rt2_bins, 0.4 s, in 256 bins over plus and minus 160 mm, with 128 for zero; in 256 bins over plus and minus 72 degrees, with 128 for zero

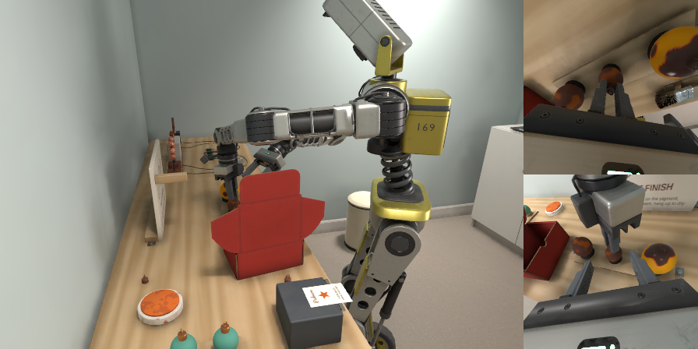R 460 26 122, 50 68 -53, 81 -59 0, 64. L 509 87 77, -10 2 -99, -20 -98 0, 16. Base. Camera 98 1123 585, 26 -89 -36, -96 -28 -1

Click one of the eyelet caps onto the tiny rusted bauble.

0 128 128 128 128 128 128 107 128 128 128 128 129 128 173 128 128 128
